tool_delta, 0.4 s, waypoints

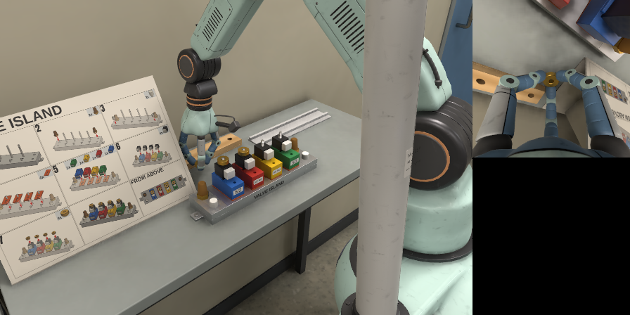R -108 538 826, -7 100 -6, -77 -9 -63, 20, tips 0 -19 146, 15 9 146, -16 9 146. Base. Camera 586, -2 54 84, 100 3 0

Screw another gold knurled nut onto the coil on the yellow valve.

R552458436502505434486t500508497i490494495m509495496 B500500500
